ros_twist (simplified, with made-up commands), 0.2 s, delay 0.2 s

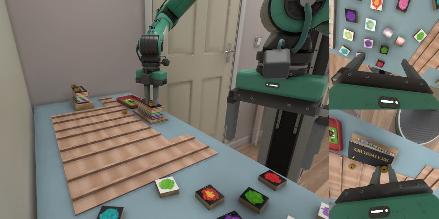R 344 -390 76, 0 -1 -100, -31 95 -1, 22. L 496 66 138, 0 0 -100, 0 -100 0, 110. Base. Camera 816 143 304, -67 -66 -34, -70 71 0

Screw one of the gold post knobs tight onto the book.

right_twist: {linear: {x: 0.006, y: 0.002, z: 0.000}, angular: {x: 0.00, y: 0.04, z: -2.20}}
right_gripper: {position: 0.020}
left_twist: {linear: {x: 0.000, y: 0.000, z: 0.000}, angular: {x: 0.00, y: 0.00, z: 0.00}}
left_gripper: {position: 0.110}
cmd_vel: {linear: {x: 0.000, y: 0.000}, angular: {z: 0.00}}
